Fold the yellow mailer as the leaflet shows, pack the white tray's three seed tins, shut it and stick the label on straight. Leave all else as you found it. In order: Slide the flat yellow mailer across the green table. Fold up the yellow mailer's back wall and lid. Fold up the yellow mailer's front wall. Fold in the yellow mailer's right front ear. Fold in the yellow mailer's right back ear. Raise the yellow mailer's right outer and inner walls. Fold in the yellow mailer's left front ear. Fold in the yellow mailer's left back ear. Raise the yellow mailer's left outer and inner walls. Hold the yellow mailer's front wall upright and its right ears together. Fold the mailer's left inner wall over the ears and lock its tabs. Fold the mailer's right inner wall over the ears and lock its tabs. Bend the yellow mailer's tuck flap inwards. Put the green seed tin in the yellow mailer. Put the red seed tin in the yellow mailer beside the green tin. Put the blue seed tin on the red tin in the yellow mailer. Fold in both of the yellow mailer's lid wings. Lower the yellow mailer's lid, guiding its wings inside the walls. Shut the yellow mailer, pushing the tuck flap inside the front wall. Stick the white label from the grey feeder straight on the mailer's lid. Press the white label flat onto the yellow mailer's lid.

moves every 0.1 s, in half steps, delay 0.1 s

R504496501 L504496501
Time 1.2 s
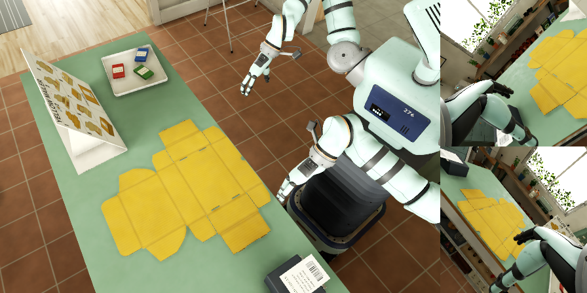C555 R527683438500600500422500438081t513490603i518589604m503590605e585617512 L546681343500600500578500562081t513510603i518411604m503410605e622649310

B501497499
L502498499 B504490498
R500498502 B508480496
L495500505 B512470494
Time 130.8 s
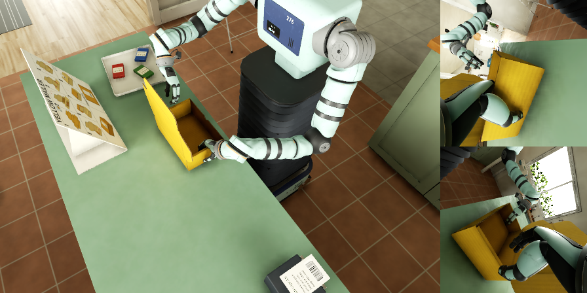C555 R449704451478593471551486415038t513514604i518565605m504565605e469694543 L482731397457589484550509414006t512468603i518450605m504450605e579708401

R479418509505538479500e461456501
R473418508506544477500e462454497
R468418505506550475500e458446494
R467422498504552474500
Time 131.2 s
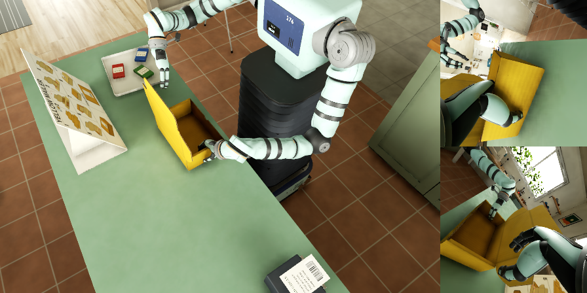C555 R443686452487597482517484403039t513514604i518565605m504566605e460682543 L482731397457589484550509414006t511468603i518450605m504450605e579708401

R473426492504552476500
R479434483503554480500
R483442475502556482500 Lt502491497i500505498
R490450465502556484500e474452455
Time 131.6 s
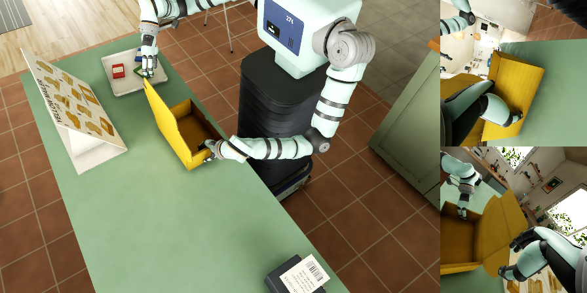C555 R438672449497599488474487404039t513514604i518565605m504566605e452669539 L482731397457589484550509414006t512468603i518450605m504450605e579708401

R497456454501556488500e479456441
R500462447500556490500e483454432
R504466441502556490500e487450425
R504468441502558490500e492448420
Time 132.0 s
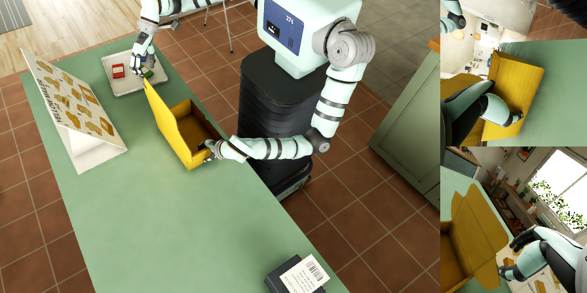C555 R437664438501599490435493424039t513514604i518565605m504566605e448658525 L482731397457589484550509414006t512468603i518450605m504450605e579708401

R505470446500554492500
R506482466499532496500
R505492489500510500500
hold
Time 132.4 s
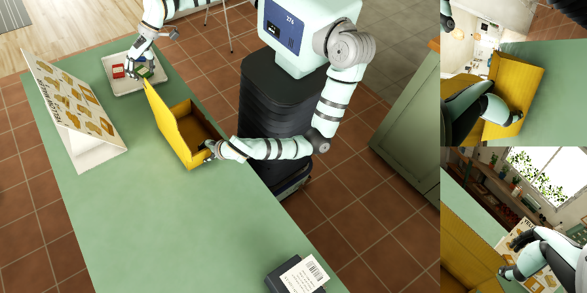C555 R438660430503599490417496444039t513514604i518565605m504566605e448651514 L482731397457589484550509414005t512468603i518450605m504450605e579708401

hold
R501498502
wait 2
R503498503
hold
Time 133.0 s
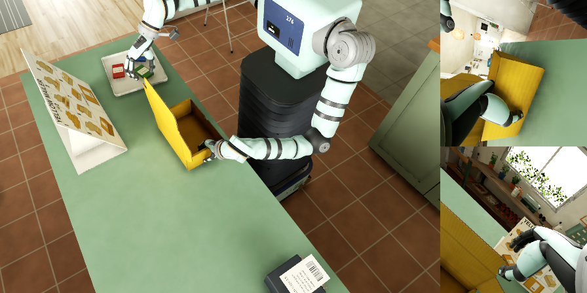C555 R438660430502599490418496443039t513514604i518565605m504566605e448651514 L482731397457589484550509414005t512468603i518450605m504450605e579708401

R501498502
hold
hold
R521516474t500502500
R539534450498502501500t500506500i500497500m500498500
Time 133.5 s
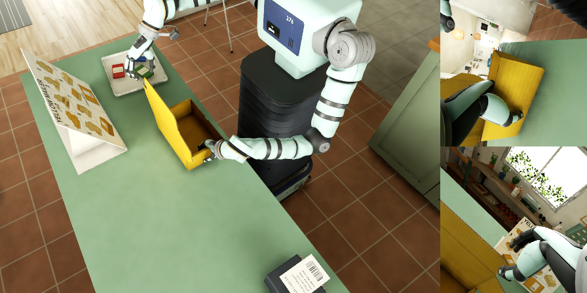C555 R438661429502599490418496443039t513514604i518565605m504566605e449652512 L482731397457589484550509414006t512468603i518450605m504450605e579708401

R536540451497502503500t500505500i500496500m500495500
R527542465497500505500t500504500i500496500
R517540479494500507500i500496500m500495500
R511534490494500507500t500502500i500499500m499500500
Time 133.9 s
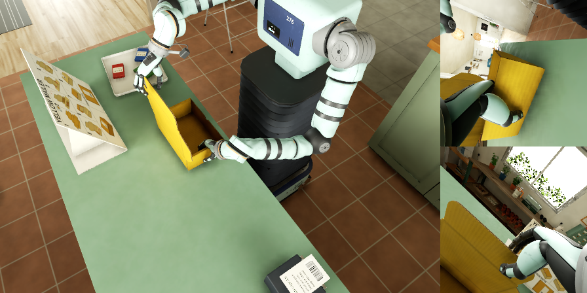C555 R445671420499599488417493444030t513519604i518561605m504561605e452658507 L482731397457589484550509414005t512468603i518450605m504449605e579708401

R505528495494500507500t500507499i500496500m500499500
R505522497494500507500t500503500m500496500
R504512499496500507500t500503500i500496500
R502506500496500507500t500502501i500496500m500495500
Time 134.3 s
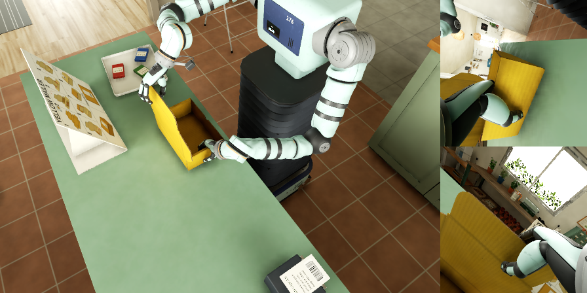C555 R446677418494598484418486445022t513523604i518557605m503559605e453662507 L482731397457589484550509414005t512468603i518450605m504449605e579708401

R502502500497500505500i500496500m500495500
R501500502497500505500t500503500i500496500m500495500
R501500502495500505500t500505500i500496500m500495500
R500500502495500505500t500505500i500496500m500495500
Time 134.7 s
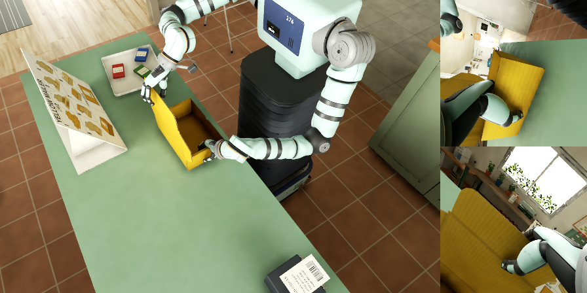C555 R446678418490598481419481445015t513525605i518553605m503553605e453664509 L482731397457589484550509414005t512468603i518450605m504449605e579708401

R500500500497500505500t500504500i500496500m500495500
R502500500496500507500t500501500i500499500m500499500
R503498503490500516500t500505498i500498499m500499499
R505498505484500523500t501511497i499494498m500497499
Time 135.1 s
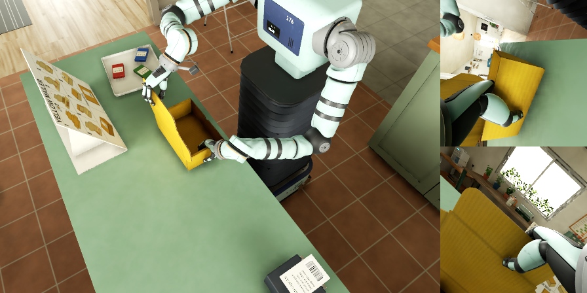C555 R445678418484596477420474446007t513529605i518549605m503548605e453665510 L482731397457589484550509414005t512468603i518450605m504449605e579708401

R505498503481500526500t501514495i499492497m500495498
R505498503481500526500
R505498505481500526500i500496499
R505498505481500528500m500499500
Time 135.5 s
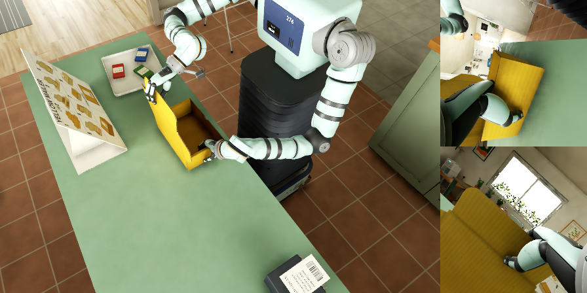C555 R446678418466587465427452451000t513532604i517545603m503545604e454670514 L482731397457589484550509414005t512468603i518450605m504449605e579708401

R503500503481500528500t500512496
R503500505481500528500i500498499
R505500505481500528500t500513495e503512515
R505500505481500528500
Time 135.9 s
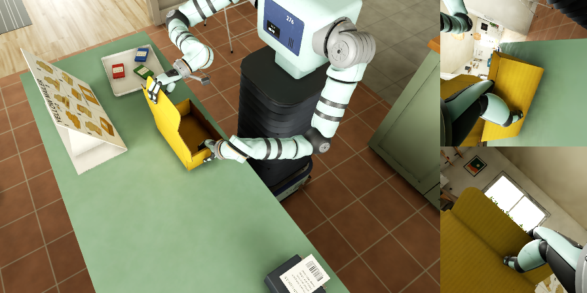C555 R446678418450573454439432459000t513531604i517544603m503544604e455674517 L482731397457589484550509414005t512468603i518450605m504449605e579708401

R503500505480500530500
R503500505480500530500
R505500505481500528500e505510505
R505500505479500528500
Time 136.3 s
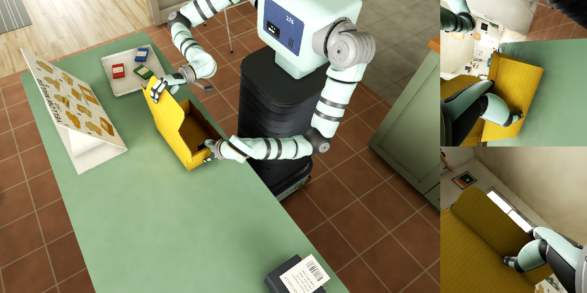C555 R447679419437554445455416469000t514531604i517544603m503544604e457677519 L482731397457589484550509414005t512468603i518450605m504449605e579708401

R503502505478500530500
R501502502480500530500
R501502504481500528500e506508493
R503504505481502528500
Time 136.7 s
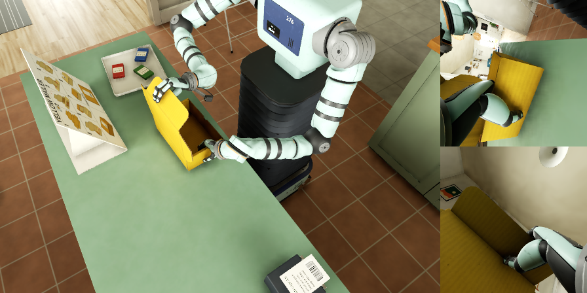C555 R447679419428532438474405482000t514532604i517544603m503544604e458680520 L482731397457589484550509414005t512468603i518450605m504449605e579708401

R503504503480502530500
R501504502480500530500i500498500m500498499
R501506504481500528500
R501506504484500525500t499511496
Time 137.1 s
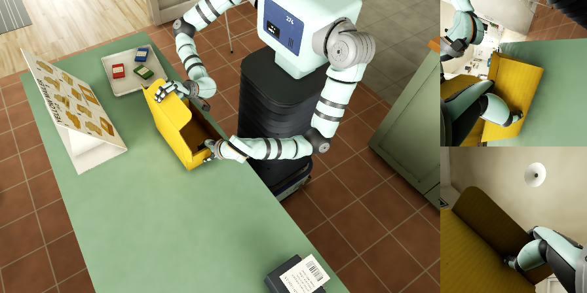C555 R448680419424507436494400496000t514532604i517545604m503544604e461684518 L482731397457589484550509414005t512468603i518450605m504449605e579708401

R500500502496500507500
R498494500509502488500e491488502
R498490501513502479500 Lt500492497m500502499
R500490502516500477500
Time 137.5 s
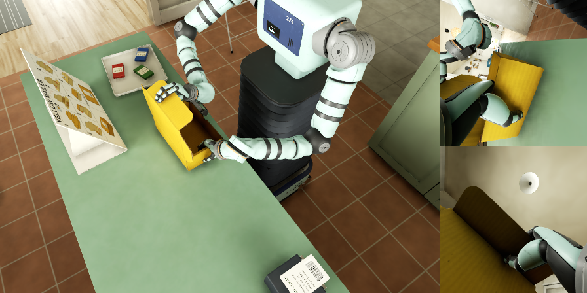C555 R448680419424508436494400495000t514533603i518545604m503545604e460683518 L482731397457589484550509414006t512468603i518450605m504449605e579708401

R500492500516500477500
R500492500516500477500i500496499m501496498
R500492502516500477500
R500494502514500477500e491488502
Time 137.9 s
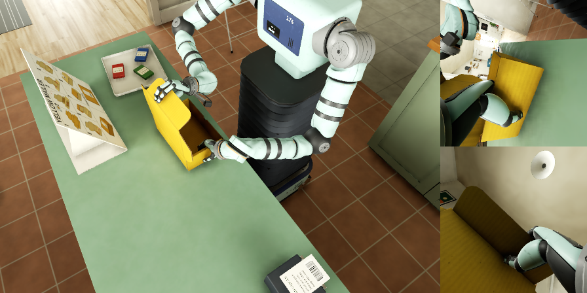C555 R448680419427530438475405483000t513533603i518545605m504545604e459681520 L482731397457589484550509414005t511468603i518450605m503450605e579708401

R502494500513502479500
R502494500515502479500
R500496502516500477500
R500496502516500477500t498508497m500495497
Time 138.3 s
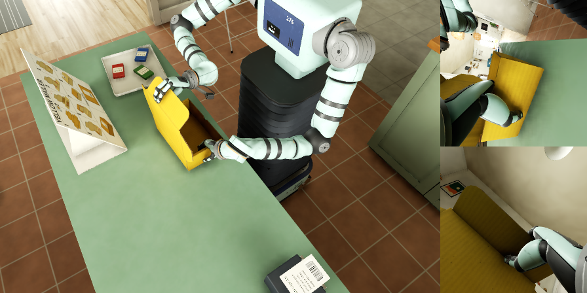C555 R448680420434549443459413472000t513534603i518546605m504546604e458679520 L482731397457589484550509414005t511468603i518450605m503450605e579708401

R500496500515500479500e495488495
R500496500513500480500
R501498502507500487500
R501500502503500495500
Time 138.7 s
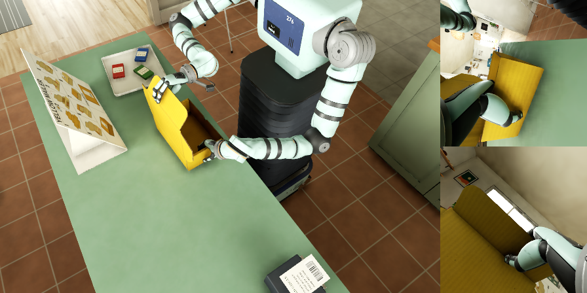C555 R448679420443564449446424464000t513535603i518546605m504546604e457678519 L482731397457589484550509414005t511468603i518450605m503449605e579708401

hold
hold
R500500500500500498500t499506498m500495498 Lt502489496i499508497m500503499
R501500502503500497500t500502499i500499499m500498499 Lt503480491i499515494m500507497
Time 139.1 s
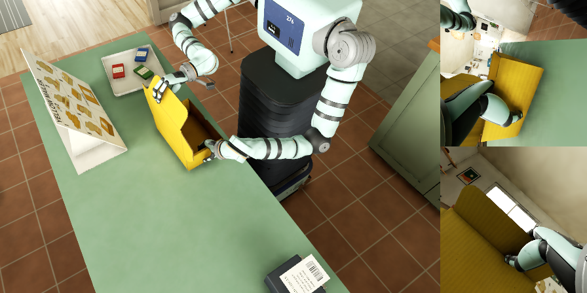C555 R448680420444566450445425463000t513535603i518546605m504546604e457678519 L482731397457589484550509414005t511468603i518450605m503449605e579708401

R501502502503500497500t500499500i500501500m500501500 Lt505472485i499520491m501510496
R501502502503500497500t500499500i500502500
R502502500503502497500t500498500i500502500m500502500
R502500500501502496500t500497500i500502500m500502500 Li500520491m500509496
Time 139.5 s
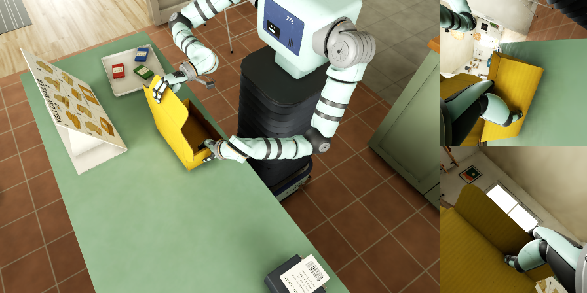C555 R449680420446569451443428461002t513533603i518548605m504548604e457678519 L482731397457589484550509414003t512467603i516451605m504451605e579708401

R503498503501500494500t500493500i500507500m500506500
R503496503503500495500t500489501i500510500m500511500
R503496503503500497500m499509501
R503496505503500497500t500495501i500502500m499503501
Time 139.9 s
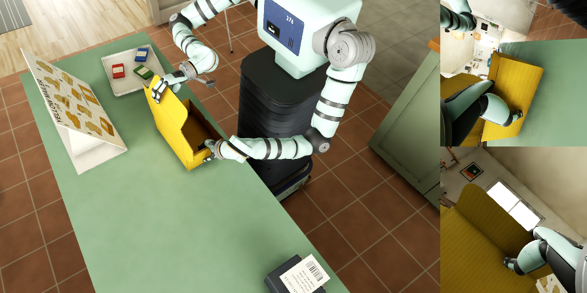C555 R449680420449572453440431460017t513526604i518556605m504556604e457678519 L482731397457589484550509414003t512467603i518451605m504451605e579708401

R498492516t499494501i500504501m499504501e491490512
R493486529i500503500
R489484536t500496500m500503500
R489484536 Lt503479490i499515493m500507497
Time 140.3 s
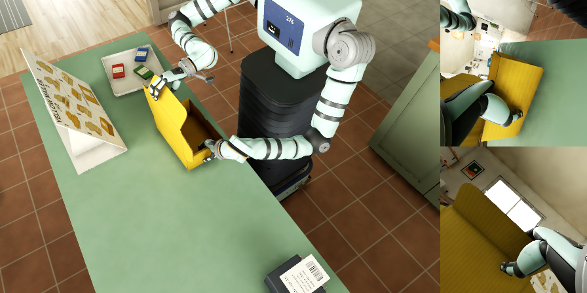C555 R448679425450573454439432459028t513519605i518560605m503561605e455676524 L482731397457589484550509414003t512467603i518451605m504451605e579708401

R490486535 L502500500501502502500t501492497i499505498m500502499
R488488532 Lt500501500i500499500m500499500
R488492532e492484535 L502500500501500502500t500501500i499499500
R487492530 L502500500503500503500t500501500i500498500m500498500
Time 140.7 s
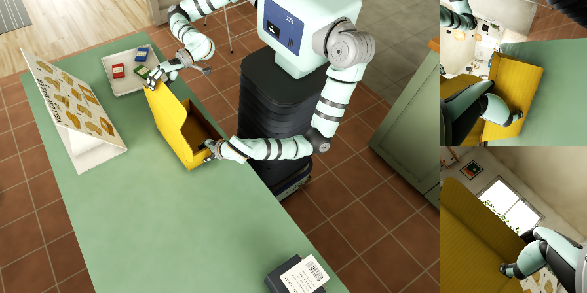C555 R445677432450573454439432459030t513518604i518561605m503561605e454674532 L482731397456588485549510414007t512468603i518449605m504449605e579708401

R485492529 L502500500503502503500t500502500i500498500m500497500
R485494529 L500502500503502503500t500506500i500494500m500494500
R487494530 L500502498503502503500t500512500i500491500m500492500
R485494527 L502500499503502503500t501514500i500493500
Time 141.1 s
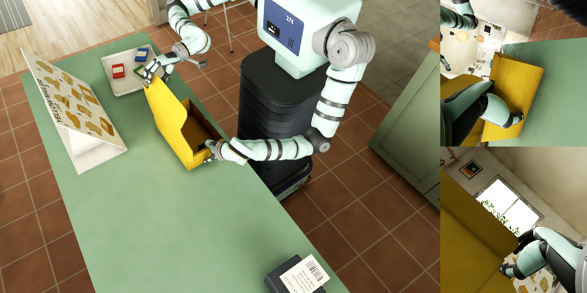C555 R442676439450573454439432459030t513518604i518561605m503561605e453671540 L482731398454588488549514414015t512473604i518446605m504445605e579708401

R485494527e496478534 L502502499503502503500t501508501m499496500
R485494527 L500502498503500503500t501502501
R485494527 L500502498503500503500
R488496526 L502498499503502503500t500499500
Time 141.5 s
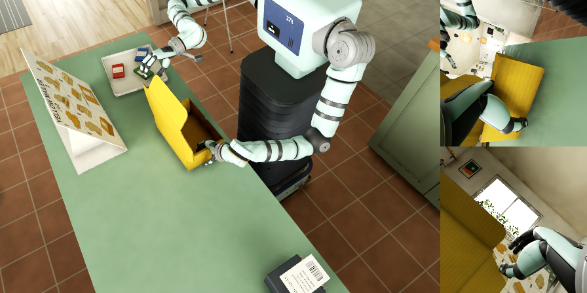C555 R438675445450573454439432459030t513518604i518561605m503561605e453667548 L481731398453588491548517414030t513482605i518440605m503440605e579709401

R494496515 L502480499500500500500
R499496504 L502458499497496497500t500502500i499498500m500498500
L508444500495496495500t500503500i499497500m500497500
L516438502497498495500i500497500e498486475
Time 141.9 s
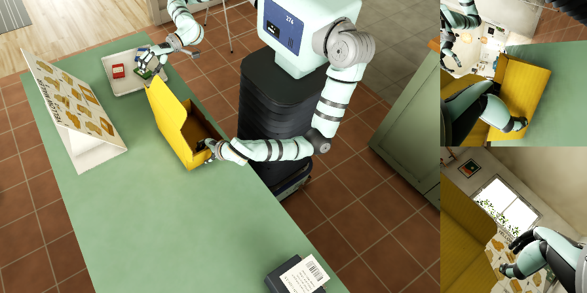C555 R436675448450573454439432459030t513518604i518561605m503561605e453666550 L482726397454588489549515414031t513482604i518439605m503439605e579707397

L522436501501496494500e502484474
L530438497506494493500t500499500m500501500e509482469
L542444489508488492500t500494499i500503499m500502499e522482468
L554448482513482491500t500498500i500502500m500502500e536484470
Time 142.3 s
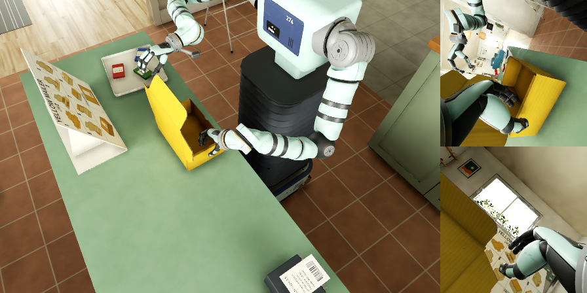C555 R436675448450573454439432459030t513518604i518561605m503561605e453666550 L487712397459591489554514417034t513484604i518437605m503438605e582703391

L564456472516474492500t500495500i500503500m500502500
L572466464516466494500t501490498i500506499m500503499
L578474457518460494500t500502500i500500501m500499500
L583480452520458494500i500499500m500499500e580496503
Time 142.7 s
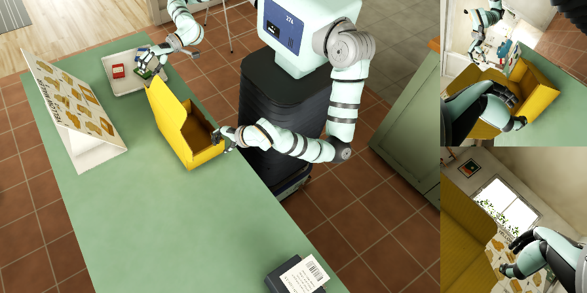C555 R436675448450573454439432459030t513518604i518561605m503561605e453666550 L502704390467594491572519433022t513476604i518442604m503441605e597701387

L584484450520456494500i500497501e580496511
L584484450518454492500e580488509
L586482451518454492500e580484511
L586482451518454494500e578482517
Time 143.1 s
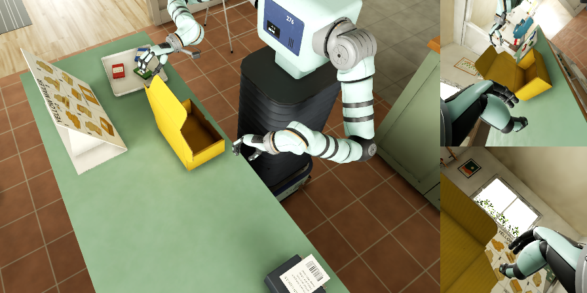C555 R436675448450573454439432459030t513518604i518561605m503561605e453666550 L521700379474596495591523464031t513482604i518439606m503439605e615698389

L586484451518452494500e574478518
L579484453518456494500e566476516
L550490471511474497500e537484509
Le512494503
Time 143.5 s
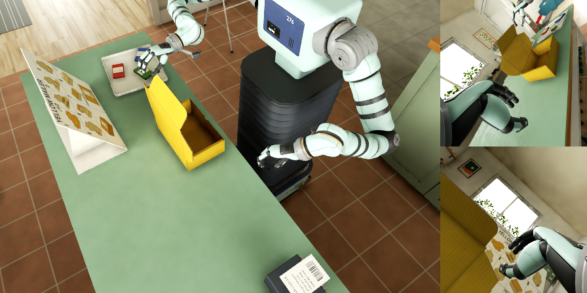C555 R436675448450573454440432459030t513518604i518561605m503561605e453666550 L538697369478598500598522498031t513483604i518439606m503439605e628694393

L502498499500498498500
hold
hold
hold
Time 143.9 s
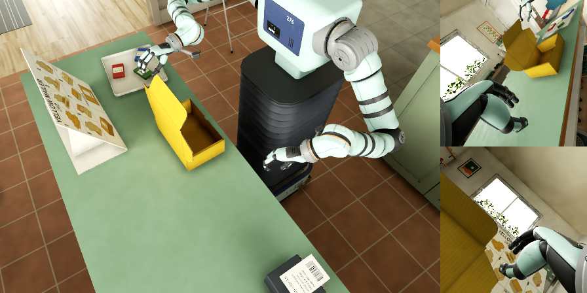C555 R436675448450573454439432459030t513518604i518561605m503561605e453666550 L539697369479598500598521500031t513483604i518439606m503439605e629694393

hold
hold
R501496504
hold
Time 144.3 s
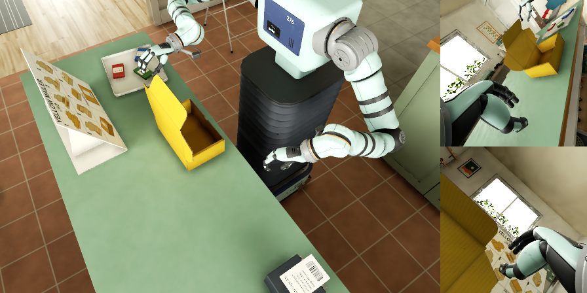C555 R436675448450573454439432459030t513518604i518561605m503561605e453666550 L539697369479598500598521500031t513483604i518439606m503439605e629694393

L503496503
hold
L502498500
R501500502
